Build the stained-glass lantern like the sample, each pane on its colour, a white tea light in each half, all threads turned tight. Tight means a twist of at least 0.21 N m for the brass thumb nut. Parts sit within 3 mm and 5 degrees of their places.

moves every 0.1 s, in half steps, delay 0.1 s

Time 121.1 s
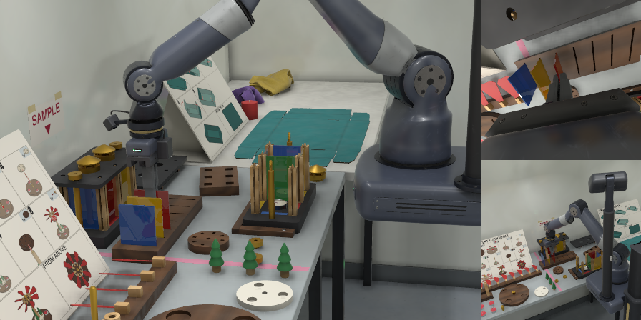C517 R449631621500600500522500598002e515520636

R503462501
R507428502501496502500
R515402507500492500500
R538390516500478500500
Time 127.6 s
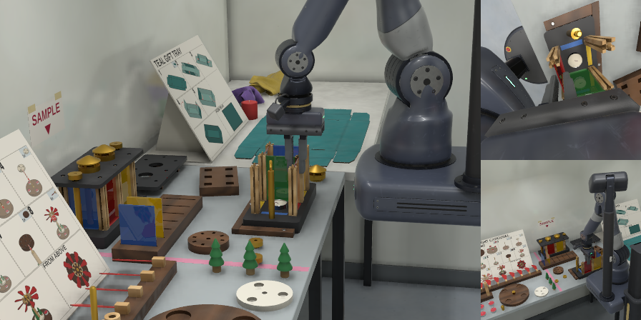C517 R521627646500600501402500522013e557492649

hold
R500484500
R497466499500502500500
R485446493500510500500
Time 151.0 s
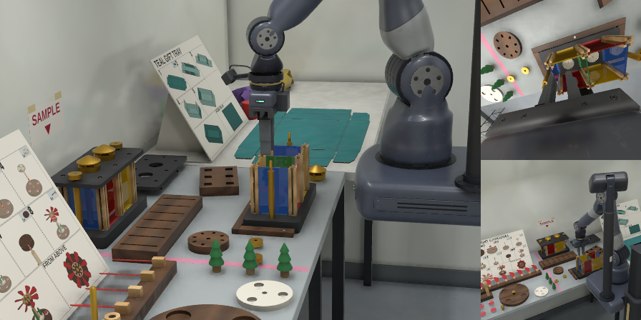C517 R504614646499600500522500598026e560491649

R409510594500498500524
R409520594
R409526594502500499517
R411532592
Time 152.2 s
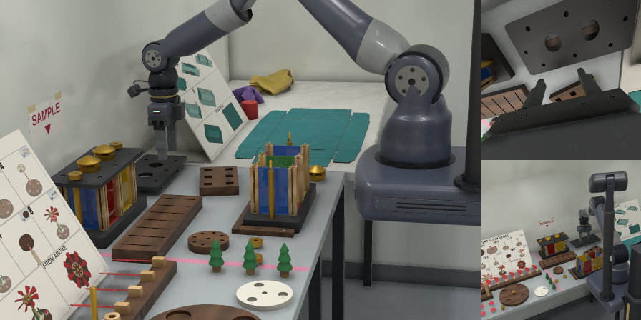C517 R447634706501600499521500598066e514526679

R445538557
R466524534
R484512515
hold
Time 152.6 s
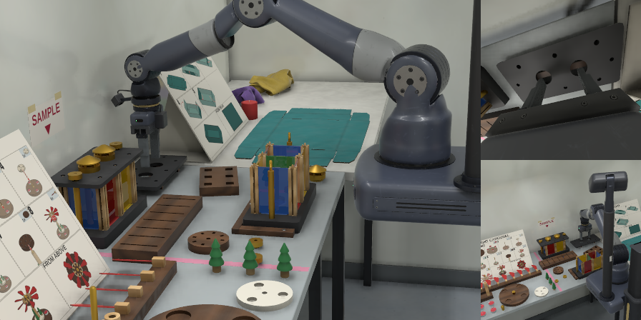C517 R437641716500600500521500598066e506544686

hold
R502500499
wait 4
R503498497
hold
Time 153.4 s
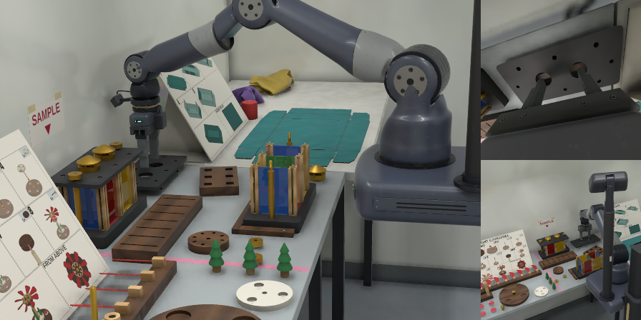C517 R436642717500600500521500598066e506545686

R502498499
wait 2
R502506499
R502514499
R504524499
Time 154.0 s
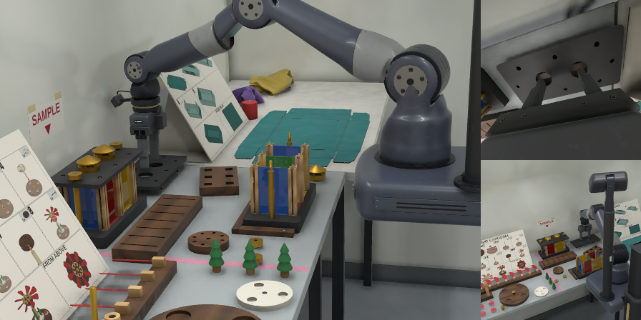C517 R436642716500600500521500598066e506545686

R504528499
R502526499
R500518500
R502508499
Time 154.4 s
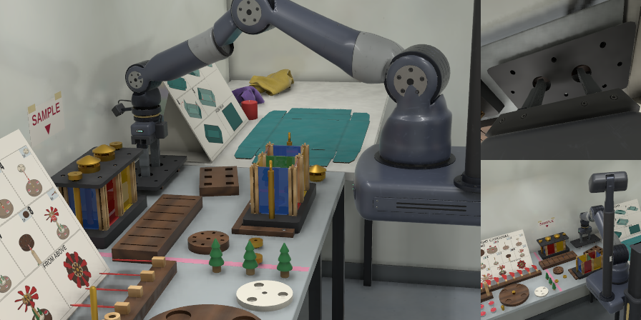C517 R437648716500600500521500598066e505548686

hold
hold
R502498499500500500460
R502498499500500500460
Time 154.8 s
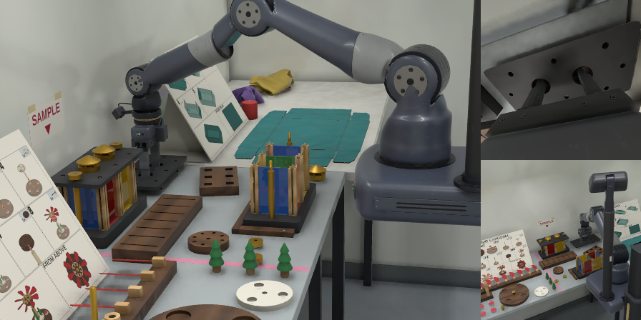C517 R437649716500600500521500598066e504549687

R500498500500500500460
R500498500500500500460
R502498499500500500490
R502498499500500500490
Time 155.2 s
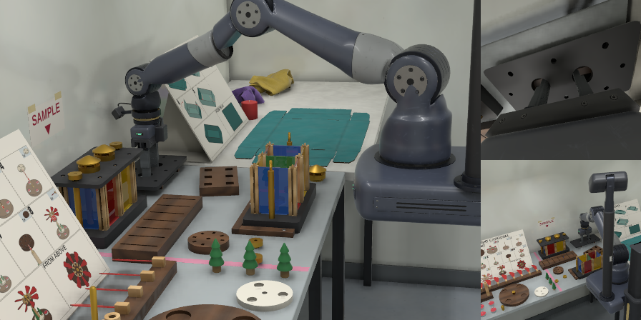C517 R436649716500600500521500598048e504549687

R502498499500500500490
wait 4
R502482499
R506458498
R514422491
R525396482
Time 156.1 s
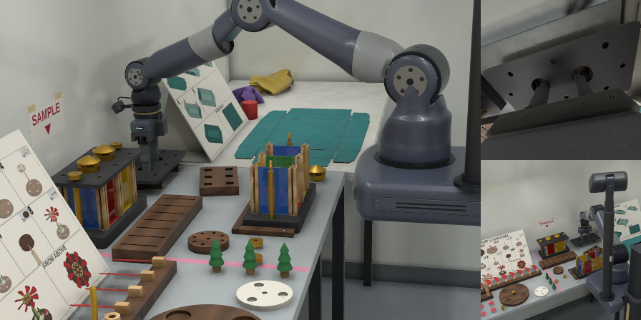C517 R437643716500600500521500598047e505547686

R546388468
R567394451
R585410436
R597430429
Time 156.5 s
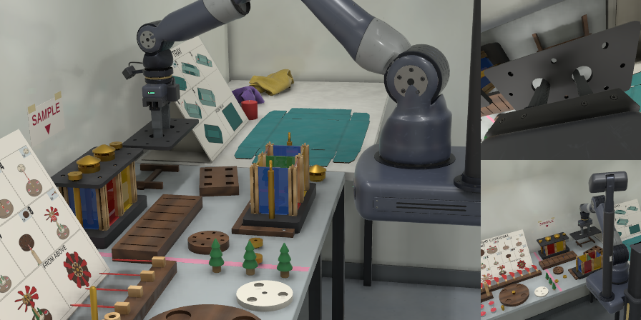C517 R448621707500600500521500598047e515525680

R606450424
R610462418
R614476416
R614486416
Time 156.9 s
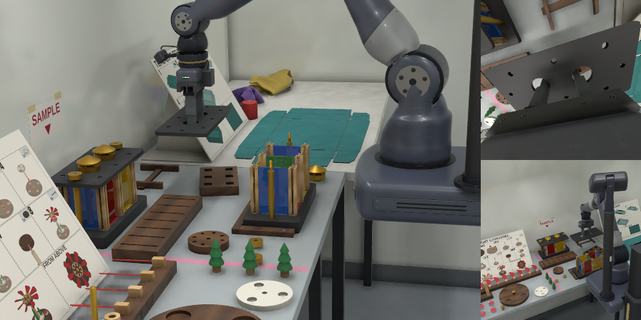C517 R470611690500600500521500598047e533505669

R613496419500502500500
R612502417
R612508417
R607512421
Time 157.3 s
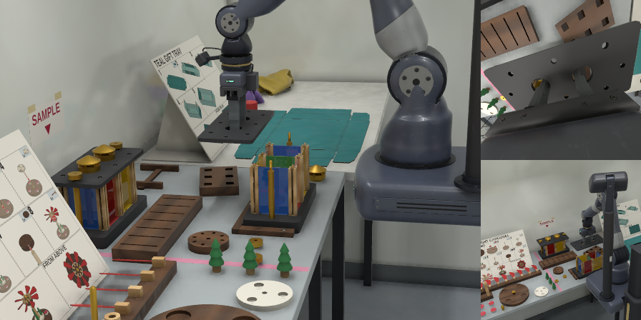C517 R494611672499600501522499598047e552494659

R596516432
R572516447
R546512468
R518506487
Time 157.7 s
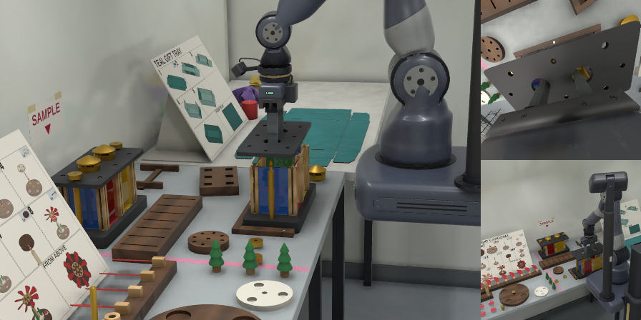C517 R512614658499600501521499598047e565490653

R505502496
hold
R501498502
hold
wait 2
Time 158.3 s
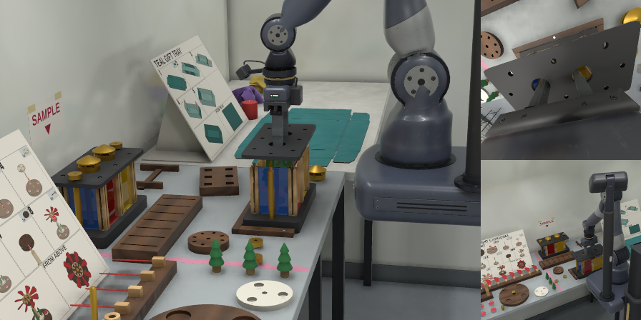C517 R514615657500600500522500598047e566490653

hold
R499498503
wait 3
R502500499
R502502499
R500506500499500498500
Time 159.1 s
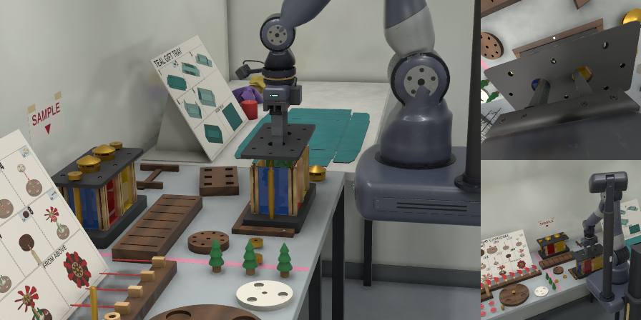C517 R513615657500600500522500598047e565490653

R501508502
R501508502
R503508501
R500508500
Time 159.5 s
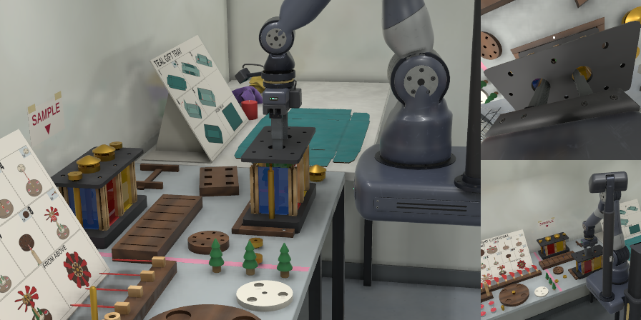C517 R513617657500600500522500598047e563490653

R500508500
R500508500
R503508501
R503508501
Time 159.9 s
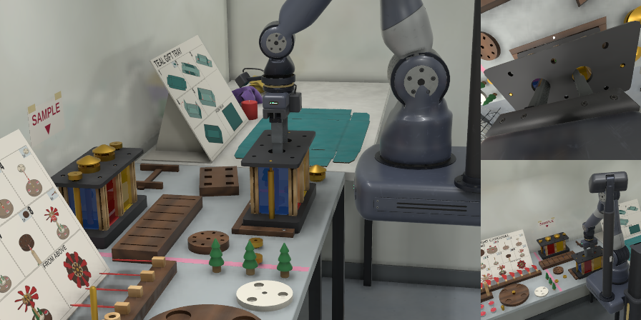C517 R513619657500600500522500598047e561491653

R501508502
R500508500
R500508500
R500506500
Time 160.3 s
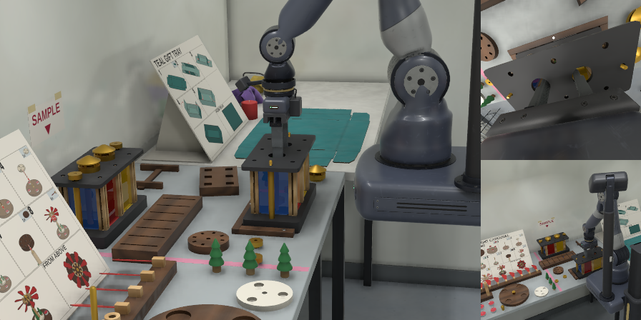C517 R513621657500600500522500598047e558491653

hold
R503500501
hold
hold
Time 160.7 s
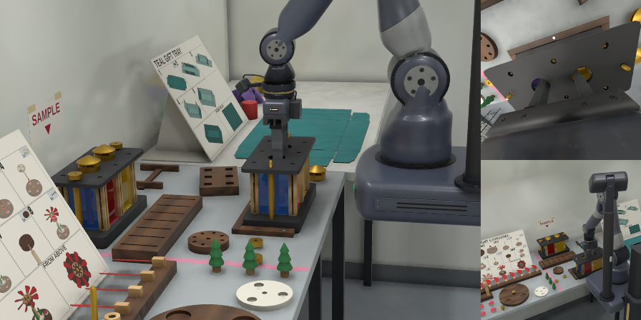C517 R513622657500600500522500598047e557492654

R501502502500500500515
R501500502
hold
hold
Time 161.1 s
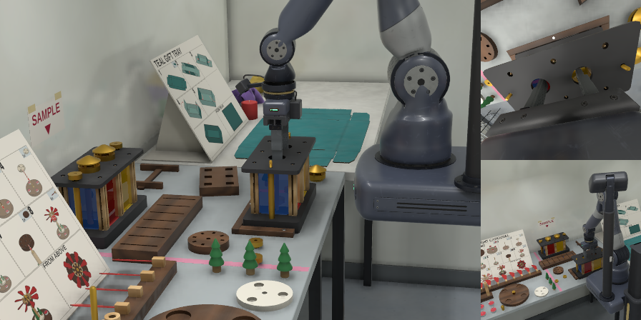C517 R513622657500600500522500598062e557492654

hold
hold
R500486500
R499474498
R498470490
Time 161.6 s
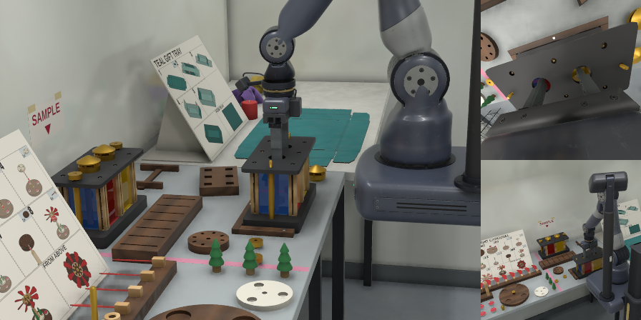C517 R513620657500600500522500598062e558491653

R495470476500500500491
R485462448500498500500
R476458419500494500487
R470462398500494500500
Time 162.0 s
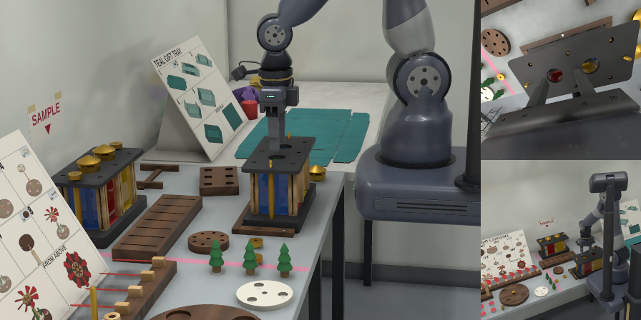C517 R511613649500600500520500598049e565490651

R468474388500494500500
R469500390498494501500
R470526398498494501500
R473558412497494499500
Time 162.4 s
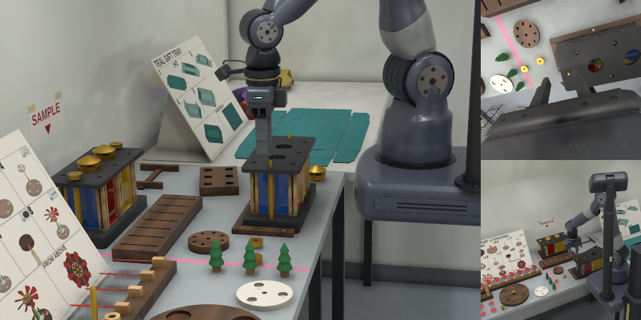C517 R504610625500600501516499599044e562491645

R480584431
R487606454498498501500
R491616471
R497606486498498501500
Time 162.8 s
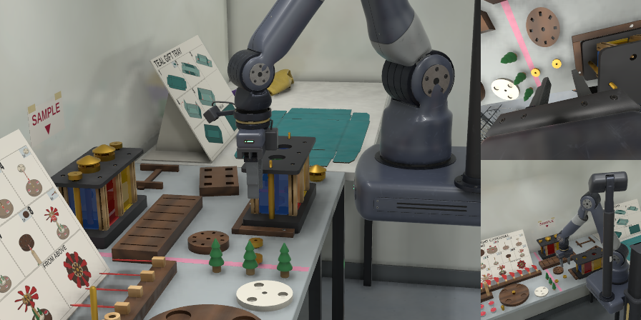C517 R500629612500600500513500599044e545498634

R500584496
R501550502
R501524504
R501506502
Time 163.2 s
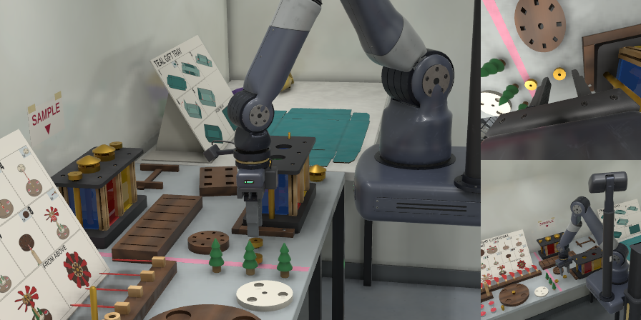C517 R499644610500600500512500599044e531508626

R503502501
hold
hold
R502504499500510500500
R501510497500518500500
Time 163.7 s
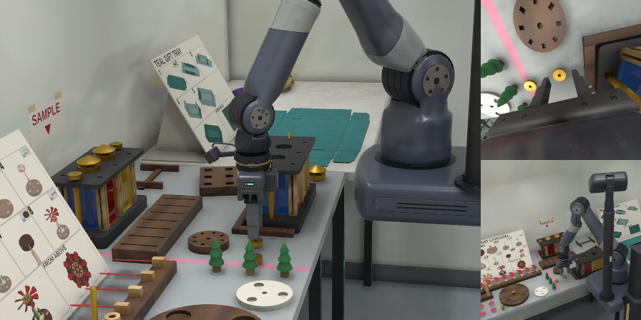C517 R499645610500600500512500599044e530509626

R501516497500520500500
R501520497500516500500
R502522499500510500500
R500518500
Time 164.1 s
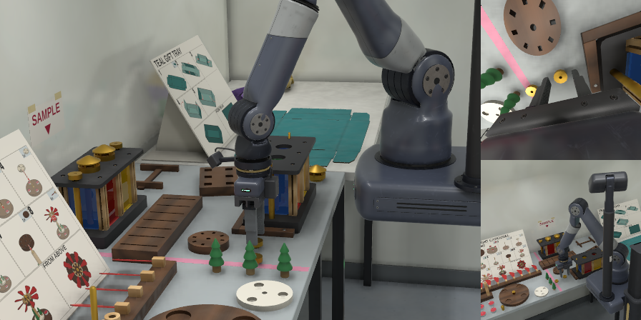C517 R499649609500600500525500597044e528512624

hold
R501502502
hold
R503498501500500500460
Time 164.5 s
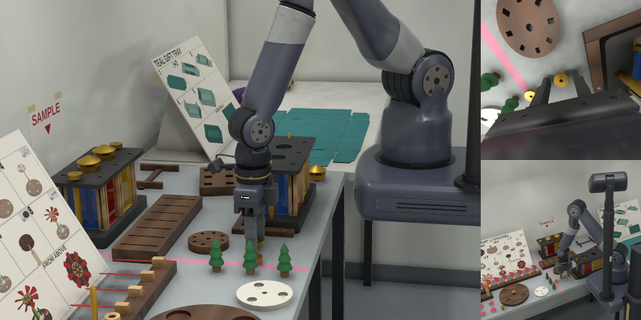C517 R499651609500600500527500596044e526513623

R503498501500500500460
R501498502501500502461
hold
hold
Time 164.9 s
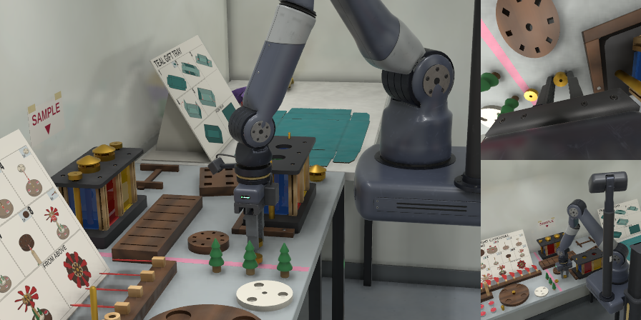C517 R499651609500600500527500596027e526513623

hold
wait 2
R503484501
R503464501
R503434501
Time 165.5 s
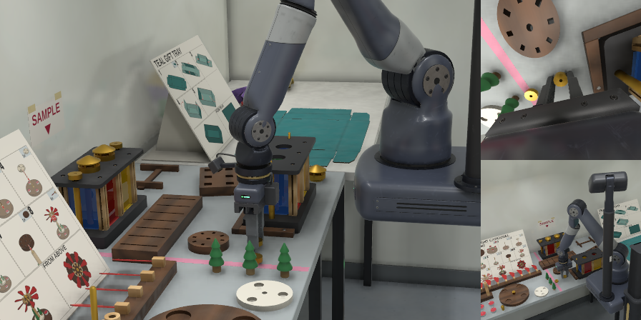C517 R499650609500600500527500596026e527512624

R501408504
R506392515
R509384529499496498500
R514392555499492498500
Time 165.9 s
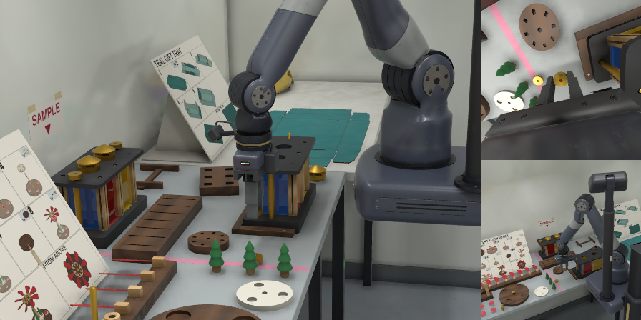C517 R500632610499600500527500596026e540501630

R519408578500490500500
R526428597502490499500
R528444609502488499500
R530460619502486499500
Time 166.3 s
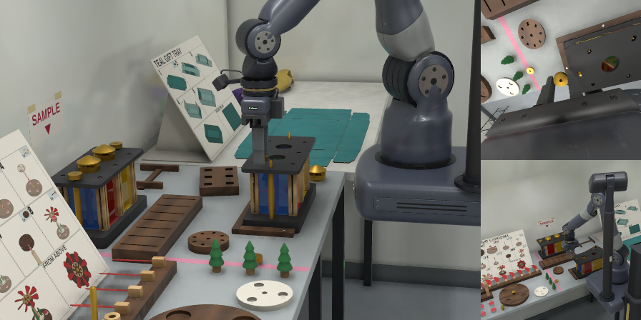C517 R504611626500600500520501598026e559491644

R531472623500484500500
R531482621503484501500
R531490623503484501500
R533496627502484499500
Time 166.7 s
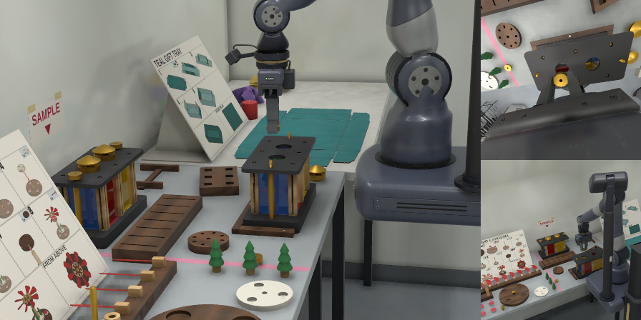C517 R511604651499600499509501600026e573489651

R533504620502486499500
R526508602503488501500
R521510584503490501500
R513508553502492499500
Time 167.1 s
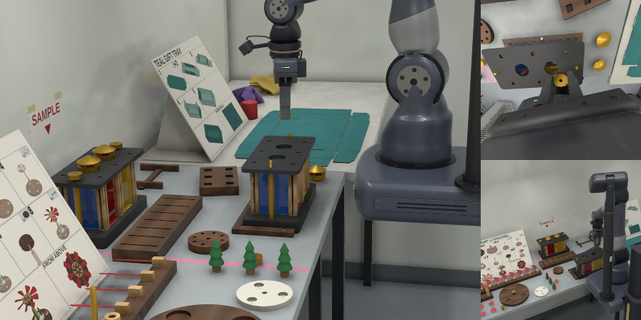C517 R517605675499600499499501600026e576488654

R505508526
hold
R500502504
hold
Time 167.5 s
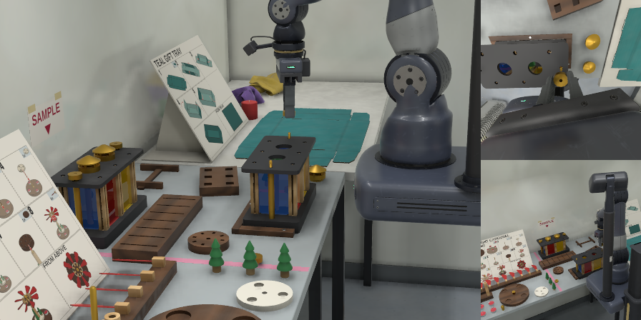C517 R519606683499600500496500600026e574489656

hold
R500508500
R500516500
R500528500
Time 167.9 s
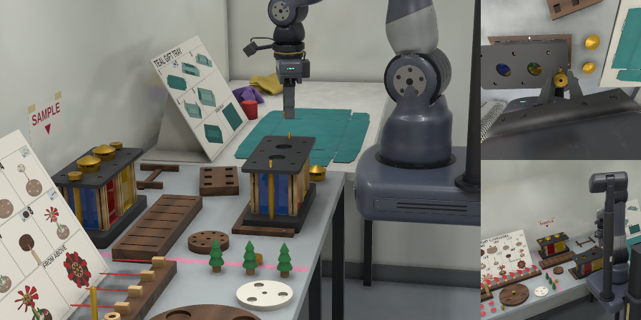C517 R519607683499600500496500600026e573489656

R500536500
R500532500
R501522502
R501516502
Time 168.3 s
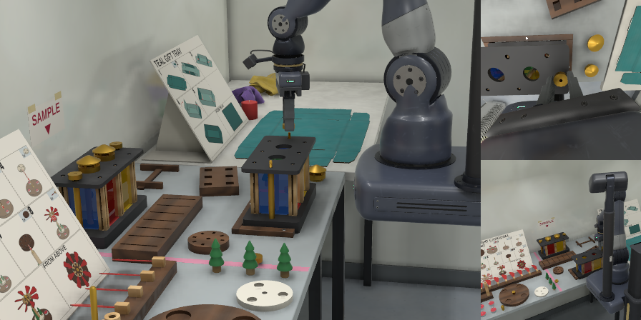C517 R519614683499600500496500600026e568490659

R500514500
R500514500
R501512502
R501508502
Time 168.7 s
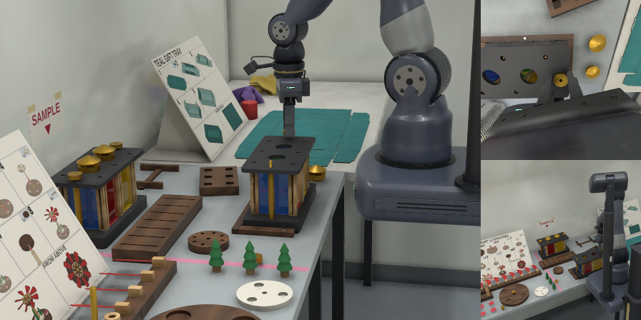C517 R519617683499600500496500600026e565490660

hold
hold
R501504502500528500505
R501502502500560500500
R501502502500584500500
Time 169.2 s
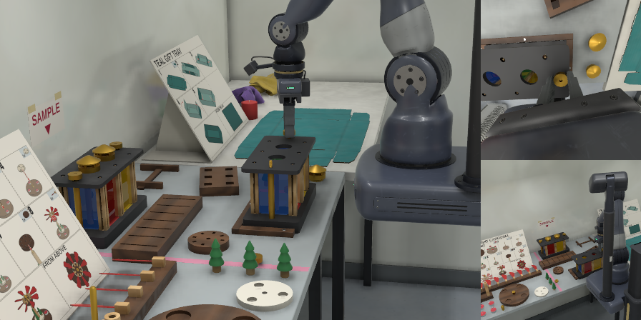C517 R519617683499600500504500600026e565490660

R501502502500602500500
R501502502500612500500
R501502502500614500500
R501502502498612501500
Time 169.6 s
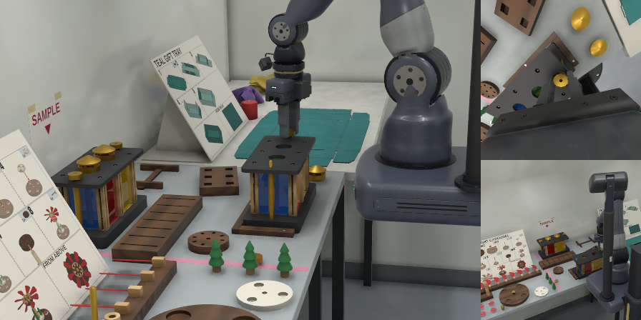C517 R519617683499600501568500573027e565490660

R501502502498614501500
R501502502500612500500
R501502502500610500500
R501502502498612501500
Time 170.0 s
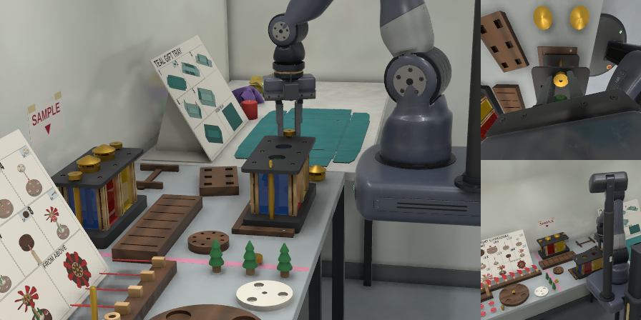C517 R519617683499600501600501499027e564490660

R501502502498612501500
R501502502500614500500
R501502502500614500500
R501502502500612500500
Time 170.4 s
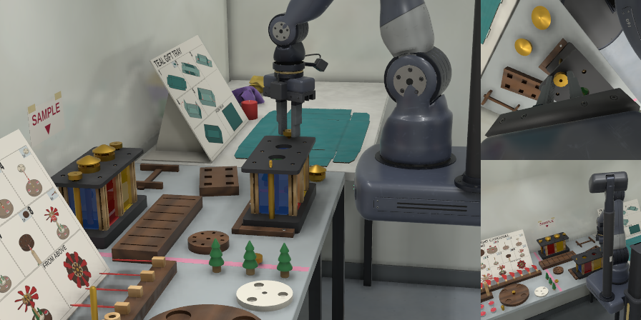C517 R519617683499600500566501425027e564490660

R501502502500610500500
R501502502500596500500
R501502502500574500500
R501502502500542500500
